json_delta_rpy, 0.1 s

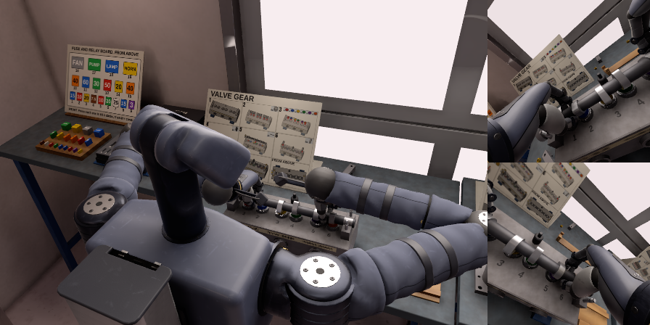R 442 -134 136, 3 0 -100, 100 3 3, 18, tips 15 30 124, 24 63 125, 7 63 125, -11 43 56, -22 42 51. L 436 69 136, 31 1 -95, -95 -2 -31, 18, tips 15 -32 124, 23 -64 126, 6 -65 124, -10 -43 56, -22 -42 51. Base. Camera -322 -331 874, 71 40 -58, 43 -90 -8

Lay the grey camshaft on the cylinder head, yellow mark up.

{"right": {"position": {"x": 0.6, "y": -0.5, "z": -2.7}, "grip": 0.03}, "left": {"position": {"x": 0.2, "y": 0.0, "z": -2.7}, "grip": 0.03}}
